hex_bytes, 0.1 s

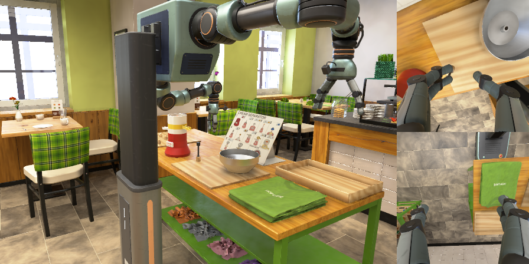R 438 122 948, 0 100 0, -53 0 85, 126, tips 0 -75 146, 12 74 147, -12 74 147. L 85 345 1693, 0 100 1, 19 1 -98, 38, tips 0 28 145, 12 -27 147, -12 -27 146. Base. Camera 562, 0 21 98, 100 0 0

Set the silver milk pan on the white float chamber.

8008008008008008000008008008008008008008008008008A68DE864800800800B43800800800800800800800800800800800800
